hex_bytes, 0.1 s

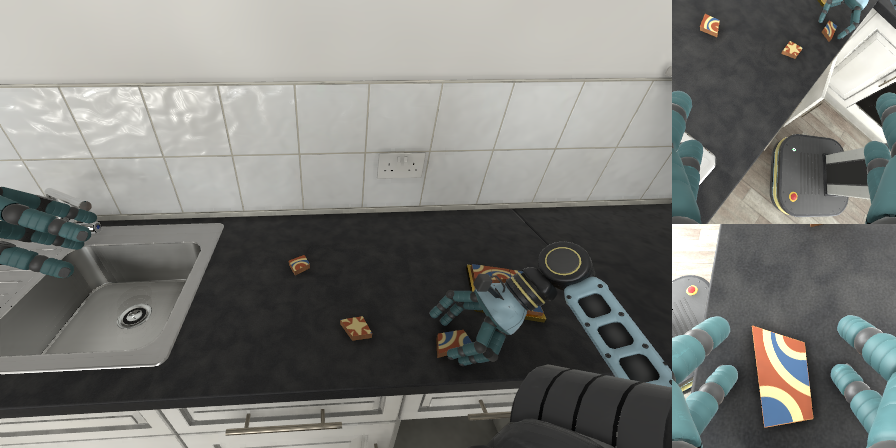R 212 489 337, -70 71 -7, -10 0 100, 67, tips 19 -42 131, 19 42 131, -19 41 131, -19 -41 131. L -299 210 270, 72 63 28, 59 -34 -73, 112, tips 19 66 131, 19 -66 131, -19 -66 131, -19 66 131. Base. Camera 520, 0 58 82, 100 0 0

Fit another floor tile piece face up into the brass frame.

80080080080080080084A80084E8008007B18008007B1800800855800800800800800800800000800800800800800800800800800800800800800800800
